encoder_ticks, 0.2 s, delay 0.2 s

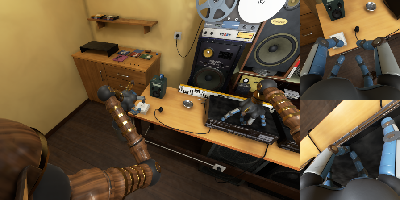R joints 28 70 -67 51 60 -93 7, 885 -308 115, 0 0 -100, 98 20 0, 5, tips 0 -12 178, 120 0 175, -1 12 179, -125 0 173. L joints -32 35 71 122 6 -111 76, 701 366 197, 66 -24 -71, 23 -84 50, 62, tips 0 41 179, 40 0 178, 0 -40 179, -41 0 179. Torso joints 321. Camera 116 31 813, 69 29 -66, 39 -92 0
2361,2841,1282,2628,2729,989,2127,5,0,-12,178,120,0,175,-1,12,179,-125,0,173,1683,2452,2861,3437,2116,784,2907,62,0,41,179,40,0,178,0,-40,179,-41,0,179,321

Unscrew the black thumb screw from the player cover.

2370,2860,1232,2631,2777,1009,1633,0,-1,-5,174,115,0,177,3,0,172,-123,0,174,1683,2452,2861,3437,2116,784,2907,62,0,42,179,41,0,178,1,-41,178,-41,0,179,321
